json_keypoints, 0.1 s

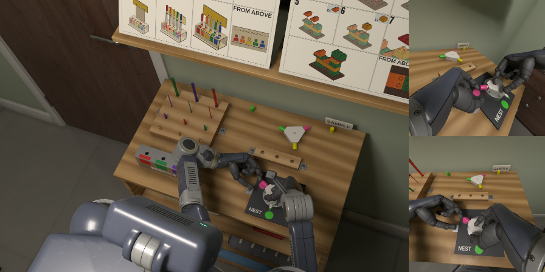R 436 -47 65, -9 60 -80, 92 -25 -29, 12, tips 16 27 124, 15 64 125, 6 44 74, -10 40 66, -22 39 60. L 463 19 42, -38 -72 -57, -88 47 0, 11, tips 15 -29 124, 15 -65 125, 6 -43 74, -10 -40 66, -21 -39 59. Base. Camera -105 -265 1445, 41 30 -86, 39 -91 -14
{"right": {"points": [447.2, -118.8, 160.2, 421.3, -43.1, 69.3, 451.1, -51.0, 59.9], "thumb": [15.6, 26.5, 124.4], "index": [15.4, 63.9, 125.2], "middle": [6.1, 43.5, 74.4], "ring": [-9.9, 40.3, 66.3], "little": [-21.6, 39.0, 59.9]}, "left": {"points": [509.4, 105.4, 110.5, 449.8, 25.7, 41.6, 477.0, 11.3, 41.7], "thumb": [15.0, -28.7, 124.0], "index": [15.3, -65.5, 125.3], "middle": [6.2, -43.4, 73.9], "ring": [-9.8, -40.1, 65.7], "little": [-21.5, -39.0, 59.5]}, "base": [0.0, 0.0, 0.000]}

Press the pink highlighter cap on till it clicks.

{"right": {"points": [447.9, -117.5, 150.7, 415.4, -41.4, 61.4, 453.3, -51.6, 48.5], "thumb": [15.4, 25.8, 123.6], "index": [10.5, 81.8, 126.7], "middle": [5.7, 43.5, 73.8], "ring": [-10.0, 40.4, 66.7], "little": [-21.2, 39.7, 59.7]}, "left": {"points": [508.7, 102.5, 110.1, 449.0, 22.9, 41.3, 476.2, 8.4, 41.4], "thumb": [15.2, -28.9, 124.1], "index": [14.9, -64.8, 125.2], "middle": [6.1, -43.3, 73.9], "ring": [-9.9, -40.0, 65.7], "little": [-21.3, -39.0, 59.5]}, "base": [0.1, 0.1, 0.000]}
